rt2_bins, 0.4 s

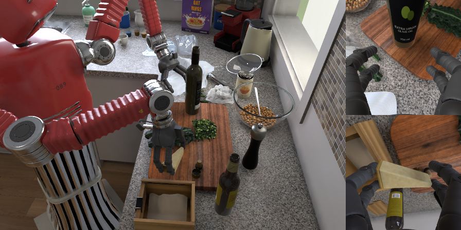R 503 220 138, 14 10 -98, -53 85 1, 82, tips 18 -48 147, 18 51 148, -18 57 147, -18 -50 147. L 182 523 97, 76 -4 -65, -5 -100 0, 88, tips 18 52 147, 18 -52 146, -18 -52 146, -18 52 147. Camera 955 -147 820, -59 48 -65, 63 78 1

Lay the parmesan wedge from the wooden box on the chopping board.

0 107 150 115 127 128 178 118 128 128 128 128 128 128 128 128 128 128 128 128 128 128 128 128 128 128 76 128 128 128 128 128 128 128 128 128 128 128 128
